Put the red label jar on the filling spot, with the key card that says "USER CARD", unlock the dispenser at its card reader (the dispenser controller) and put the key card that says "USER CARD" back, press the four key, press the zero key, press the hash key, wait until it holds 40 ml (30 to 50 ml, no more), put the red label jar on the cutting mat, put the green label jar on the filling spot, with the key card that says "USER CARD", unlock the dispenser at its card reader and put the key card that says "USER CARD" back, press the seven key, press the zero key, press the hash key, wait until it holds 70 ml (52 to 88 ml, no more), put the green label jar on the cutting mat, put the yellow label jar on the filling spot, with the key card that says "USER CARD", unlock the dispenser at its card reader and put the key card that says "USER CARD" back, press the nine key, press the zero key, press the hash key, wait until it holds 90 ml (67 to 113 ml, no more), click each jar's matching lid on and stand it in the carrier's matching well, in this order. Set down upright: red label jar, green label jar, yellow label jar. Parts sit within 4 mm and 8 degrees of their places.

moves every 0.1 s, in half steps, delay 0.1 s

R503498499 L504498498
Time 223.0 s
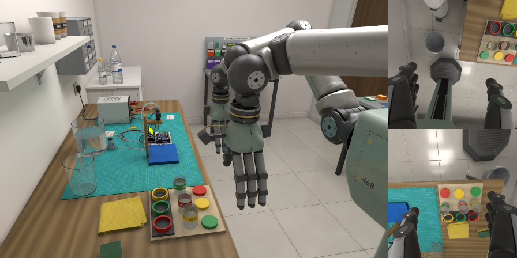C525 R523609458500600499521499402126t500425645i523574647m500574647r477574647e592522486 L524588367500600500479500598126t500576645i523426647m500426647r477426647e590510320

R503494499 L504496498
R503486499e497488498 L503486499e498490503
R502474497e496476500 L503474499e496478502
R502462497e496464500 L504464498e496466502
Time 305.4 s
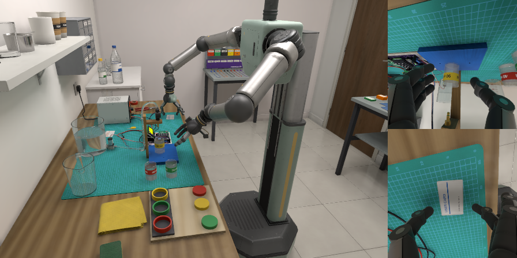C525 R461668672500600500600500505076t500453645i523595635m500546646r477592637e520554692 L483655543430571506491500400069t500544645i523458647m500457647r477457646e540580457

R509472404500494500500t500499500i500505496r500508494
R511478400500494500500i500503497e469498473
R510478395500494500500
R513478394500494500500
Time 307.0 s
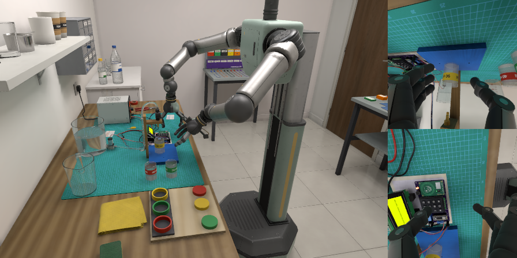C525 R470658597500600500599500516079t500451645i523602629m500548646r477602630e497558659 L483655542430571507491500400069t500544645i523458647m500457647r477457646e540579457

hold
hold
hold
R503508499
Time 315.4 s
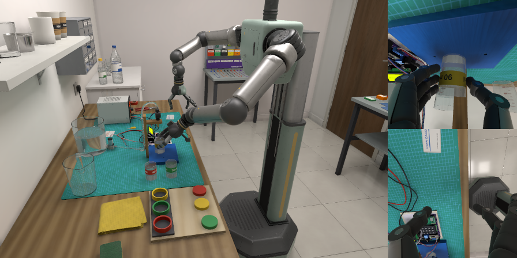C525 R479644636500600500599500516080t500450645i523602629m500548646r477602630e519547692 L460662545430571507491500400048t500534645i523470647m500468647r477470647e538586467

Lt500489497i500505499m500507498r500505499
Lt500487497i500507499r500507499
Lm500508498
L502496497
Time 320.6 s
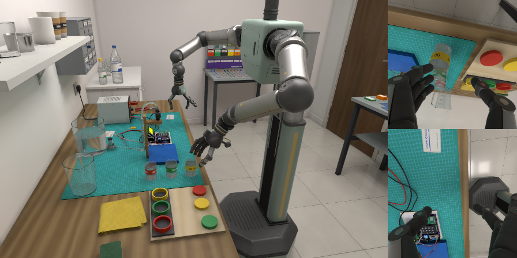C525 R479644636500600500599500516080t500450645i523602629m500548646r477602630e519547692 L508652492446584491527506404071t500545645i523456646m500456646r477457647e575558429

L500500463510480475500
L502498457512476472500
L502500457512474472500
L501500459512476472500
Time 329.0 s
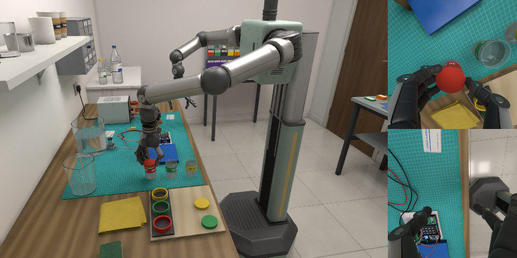C525 R479644636500600500599500516080t500450645i523602629m500548646r477602630e519547693 L454656493498600501590503457051t500531644i523472646m500463647r477470646e521558468

L504492498
hold
hold
hold
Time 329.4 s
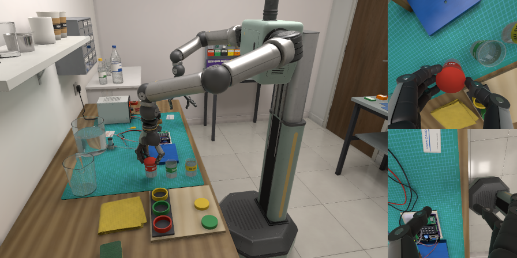C525 R479644636500600500599500516080t500450645i523602629m500548646r477602630e519547693 L455654492498600501590502457051t500531644i523472646m500463647r477470646e521557468

L504486498
L506476490
L510472467500496500500
L517476443500494500500
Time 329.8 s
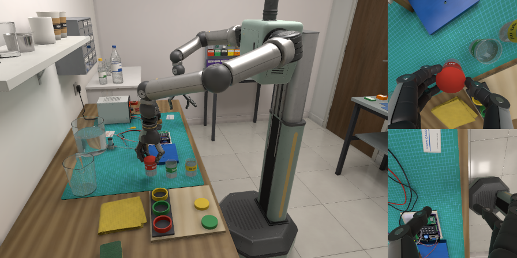C525 R479644636500600500599500516080t500450645i523602629m500548646r477602630e519547693 L455651491498600501591503458051t500531644i523472646m500463647r477470646e521555466

L524476419500492500500
L528478403502490501500
L529484394502490501500
L530490392500490500500
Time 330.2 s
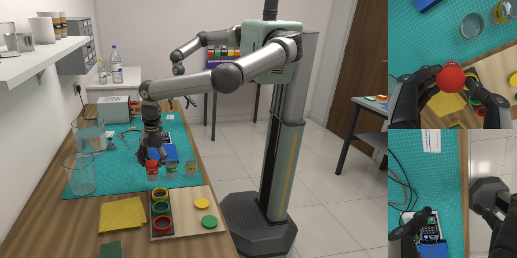C525 R479644636500600500599500516080t500450645i523602629m500548646r477602630e519547693 L460647473497600501593503464051t500531644i523472646m500463647r477470646e528553456

L531496395500490500500
L530498397500490500500
L529500394500488500500e523490476
L530500392500488500500
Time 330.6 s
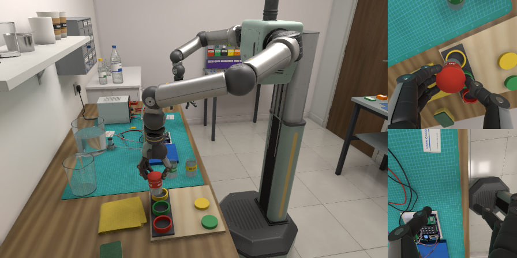C525 R479644636500600500599500516080t500450645i523602629m500548646r477602630e519547693 L466646450497600501596503471051t500531644i523472646m500463647r477470646e537552446

L531500395498490499500
L530500397498490499500
L526498407500490500500
L524498419499492502500
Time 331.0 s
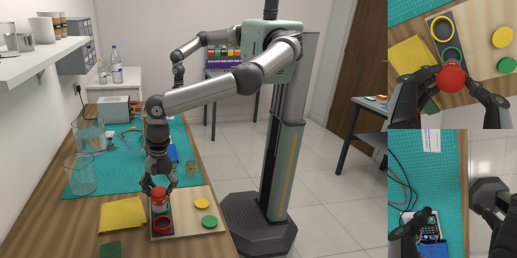C525 R479644636500600500599500516080t500450645i523602629m500548646r477602630e519547692 L472647428498600501598502479051t500531644i523472646m500463647r477470646e541550442

L519498444
L512498468500496500500
L505498487
L504498498
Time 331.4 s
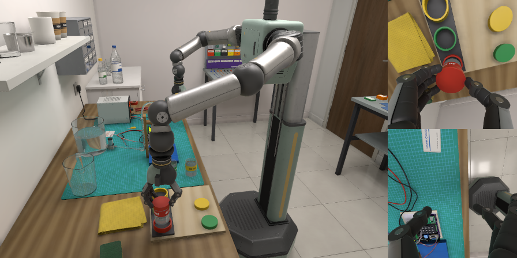C525 R479644636500600500599500516080t500450645i523602629m500548646r477602630e519547692 L475647416497600501598503483051t500531644i523472646m500463647r477470646e542550442

hold
hold
hold
hold
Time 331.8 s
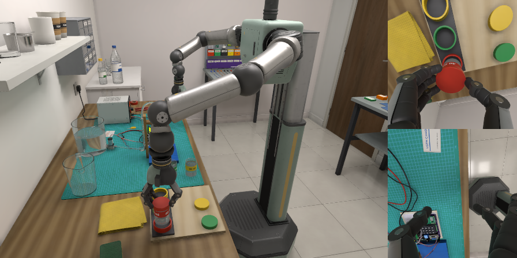C525 R479644636500600500599500516080t500450645i523602629m500548646r477602630e519547692 L476647416497600501598503483051t500531644i523472646m500463647r477470646e541550442

L502496504
hold
L502496504
hold
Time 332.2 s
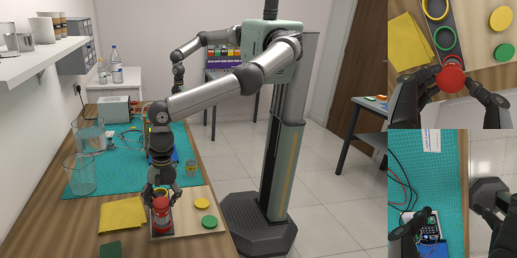C525 R479644636500600500599500516080t500450645i523602629m500548646r477602630e519547692 L475647416497600501598503483051t500531644i523472646m500463647r477470646e541550442

hold
hold
L504504500
L506510501501500503500
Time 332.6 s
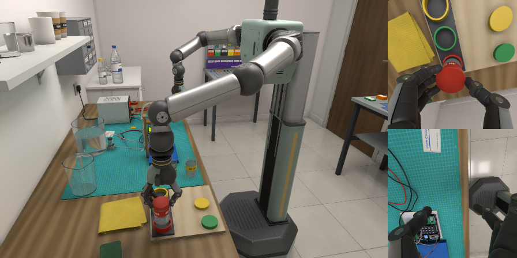C525 R479644636500600500599500516080t500450645i523602629m500548646r477602630e519547692 L475647417497600501598503483051t500531644i523472646m500463647r477470646e541550442

L506516501502500504500
L504518500
L501520503
L502520504
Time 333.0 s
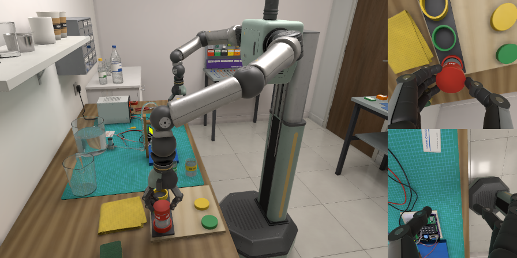C525 R479644636500600500599500516080t500450645i523602629m500548646r477602630e519547692 L476651416496600502598504483051t500531644i523472646m500463647r477470646e542552442

L503518502
L503514502t500466486i500517495m500525495r500519495
Lt500488497i500506499m500509499r500507499
L503502502t500501500i500499500m500499500r500499500
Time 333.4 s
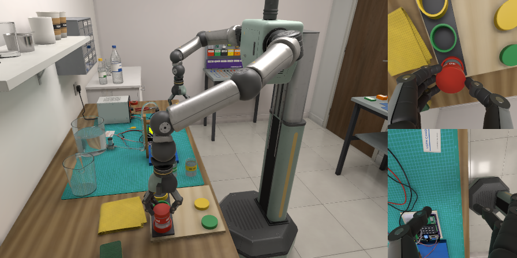C525 R479644636500600500599500516080t500450645i523602629m500548646r477602630e519547692 L476654417496600502598505483051t500532644i523472646m500462647r477470646e541554444

hold
Lm500499500
Lt500499500i500499500r500499500
Lt500502500i500497500m500497500r500497500
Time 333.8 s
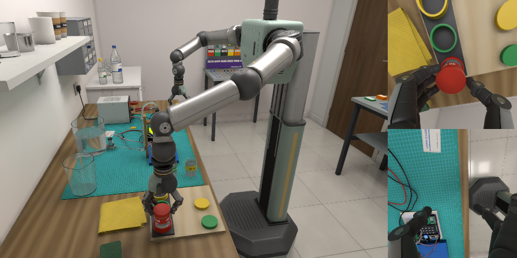C525 R479644636500600500599500516080t500450645i523602629m500548646r477602630e519547692 L476655417496600502598505483056t500534644i523470646m500460647r477468646e541554444

Lt500505500i500492500m500495500r500493500
Lt500507501i500490501r500493501
Lt500505501i500494501m500499500r500496501
Lm500501500r500499500
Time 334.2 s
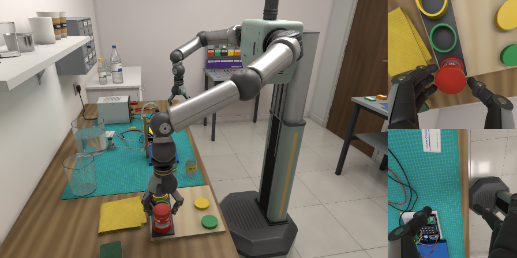C525 R479644636500600500599500516080t500450645i523602629m500548646r477602630e519547692 L476655417496600502598504483064t500539644i523462646m500456647r477462647e541555444

Lm500503500
hold
Lm500503500
Lm500503500
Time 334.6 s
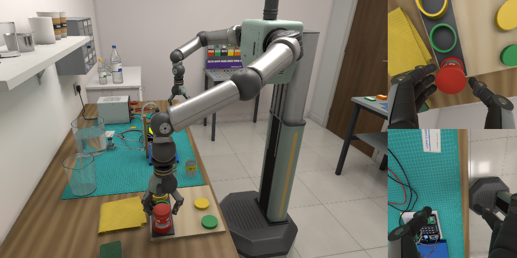C525 R479644636500600500599500516080t500450645i523602629m500548646r477602630e519547692 L476655417496600502598504483064t500540645i523462647m500459647r477462646e541555444

L503496502t500502500i500498500m500501500r500497500
L503486502t500505500i500495500m500497500r500495500
L503474502t500504500i500496500
L506456501
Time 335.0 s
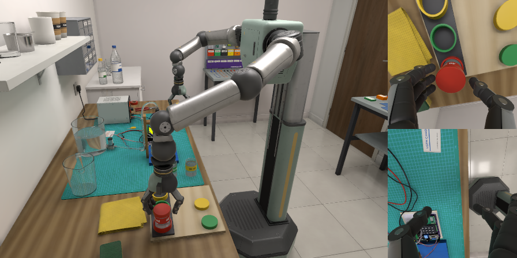C525 R479644636500600500599500516080t500450645i523602629m500548646r477602630e519547692 L476653416496600502598504483066t500542645i523459647m500459647r477459647e541554443

L511446502500502500500m500499500
L530454504500504500500t500502500i500498500m500499500r500498500
L552472507498506499500e551480460
L578486508498510496500r500499500e572482456
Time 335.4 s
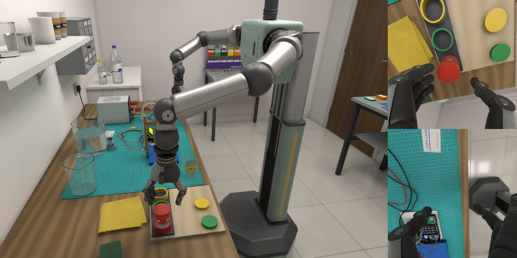C525 R479644636500600500599500516080t500450645i523602629m500548646r477602630e519547692 L480644417496600502598504481069t500544645i523457647m500457647r477457646e547549438

L592494512499512497500e581486456
L601502512499512497500
L601510512499514497500
L588532512499512497500
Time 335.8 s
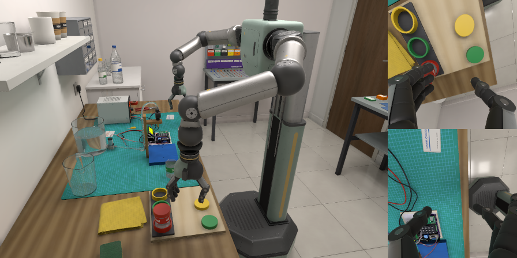C525 R479644636500600500599500516080t500450645i523602629m500548646r477602630e519547693 L500644420498600501596502472071t500545645i523456647m500457647r477456646e566546428

L572554512499508497500
L553566508499506497500
L538566506
L523548504500502500500
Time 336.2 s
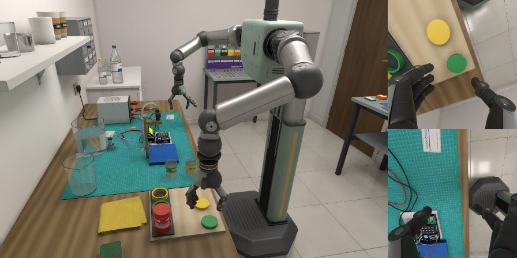C525 R479644636500600500599500516080t500450645i523602629m500548646r477602630e519547692 L514656421500600500594500466071t500545645i523456647m500457647r477456646e577547426

L514528504
L508510502
L504502500
hold
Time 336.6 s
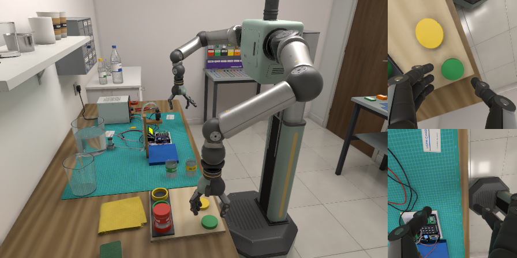C525 R479644636500600500599500516080t500450645i523602629m500548646r477602630e519547692 L516662422500600500594500466071t500545645i523456647m500457647r477456646e578549426

hold
L501498503
hold
hold
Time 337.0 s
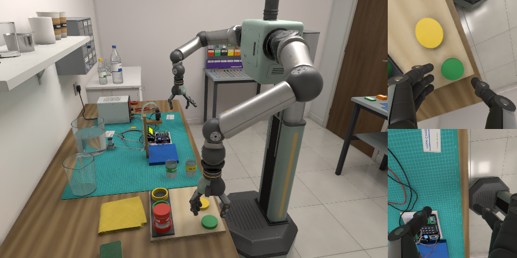C525 R479644636500600500599500516080t500450645i523602629m500548646r477602630e519547692 L516662422500600500594500466071t500545645i523456647m500457647r477456646e578549426

L499498502
hold
hold
hold
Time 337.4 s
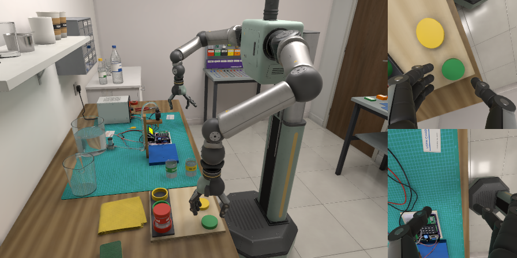C525 R479644636500600500599500516080t500450645i523602629m500548646r477602630e519547692 L516662422500600500594500466071t500545645i523456647m500457647r477456646e578549426

L503508502
L503522502
L505534503
L505540503t500498500i500502500m500501500r500502500
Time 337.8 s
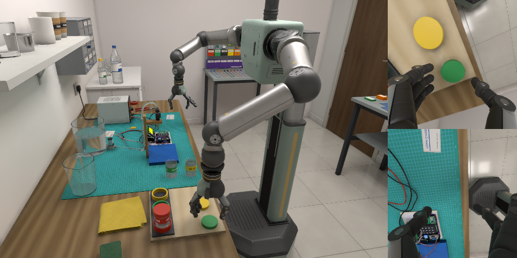C525 R479644636500600500599500516080t500450645i523602629m500548646r477602630e519547692 L516665422500600500594500466071t500545645i523456647m500457647r477456646e577550426

L503536502t500494500i500505500m500505500r500505500
L501524503t500491500i500508500m500508500r500509500
L502512501t500489500i500511500m500511500r500511500
Lt500488500i500512500m500512500r500512500
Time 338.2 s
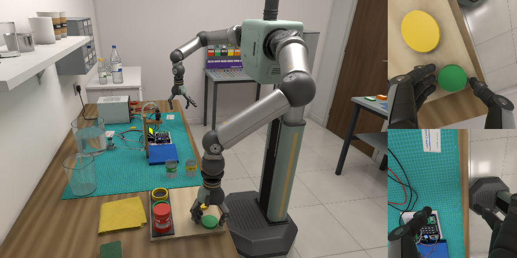C525 R479644636500600500599500516080t500450645i523602629m500548646r477602630e519547692 L517672422500600500594500466060t500540645i523462647m500462647r477462647e575554427

Lt500499500i500500499m500500499r500499500
Lt500484496i500506498m500509498r500506499
Lt500467488i500514496m500520495r500514496
Lt500456479i500522494m500528492r500523493
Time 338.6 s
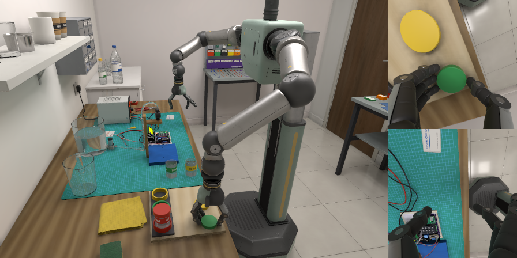C525 R479644636500600500599500516080t500450645i523602629m500548646r477602630e519547692 L517672422500600500594500466053t500534644i523469646m500463647r477469646e575554428

Lt500459480m500531491r500521494
Lt500457479i500522494m500536490r500524493
L501492503
L500482504
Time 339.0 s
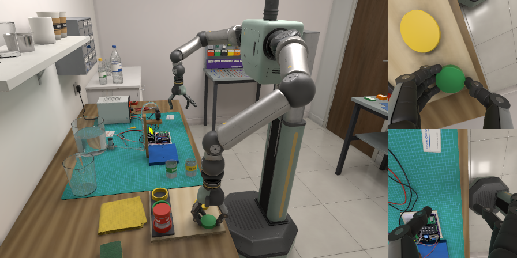C525 R479644636500600500599500516080t500450645i523602629m500548646r477602630e519547692 L517672422500600500594500466051t500531643i523472645m500462647r477470646e575554428

L493472517500502500500
L482468538e488486500
L472464560500502500500
L463460576500502500500
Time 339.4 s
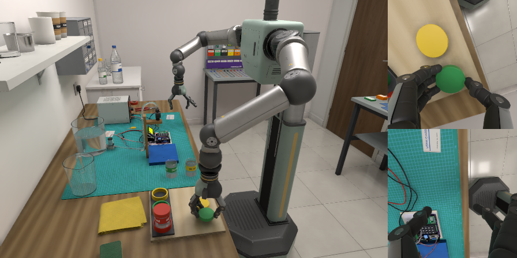C525 R479644636500600500599500516080t500450645i523602629m500548646r477602630e519547692 L513666430500600500594500465051t500531643i523472646m500463647r477471646e573551427

L460458585500502500500
L458456589500504500500
L457458591
L457460591500502500500
